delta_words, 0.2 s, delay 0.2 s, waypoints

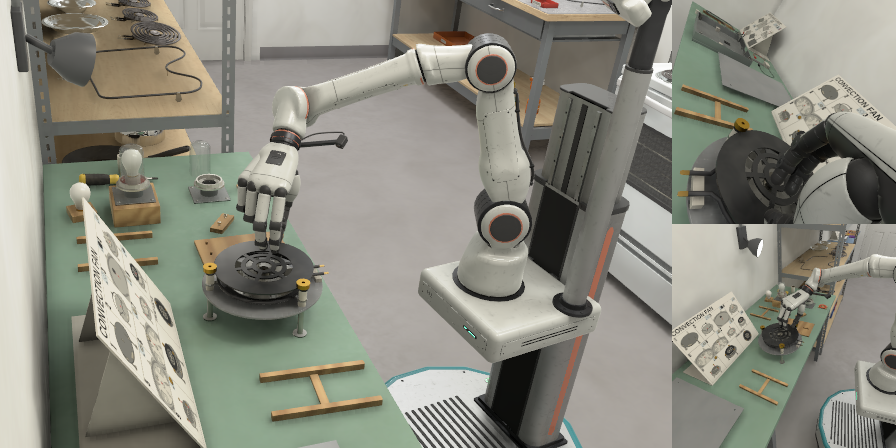R -66 780 1336, -5 97 -22, -25 -23 -94, 28, tips 22 45 175, 34 95 178, 9 95 178, -14 57 94, -30 56 84. Base. Camera 919, 4 48 88, 100 -8 0

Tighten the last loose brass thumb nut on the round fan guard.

R left 14 down 2 away 6 tipaway 0 open 8t496491502i500500500r500500500l500500500 B500500500
